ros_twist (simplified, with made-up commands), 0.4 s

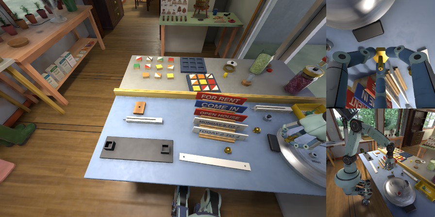R 375 -235 134, 0 1 -100, -64 77 1, 21, tips 0 -18 145, 16 9 145, -16 9 145. Base. Head 15 54. Camera 55 229 604, 57 15 -81, 26 -97 0

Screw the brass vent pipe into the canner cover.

twist: {linear: {x: -0.015, y: -0.227, z: -0.022}, angular: {x: -0.01, y: -0.02, z: -0.34}}
gripper: {position: 0.006}
thumb: {thumb_x: 0.000, thumb_y: 0.000, thumb_z: 0.000}
index: {index_x: 0.000, index_y: 0.000, index_z: 0.000}
middle: {middle_x: 0.000, middle_y: 0.000, middle_z: 0.000}
cmd_vel: {linear: {x: 0.000, y: 0.000}, angular: {z: 0.000}}
head: {pan: 0.00, tilt: 0.00}
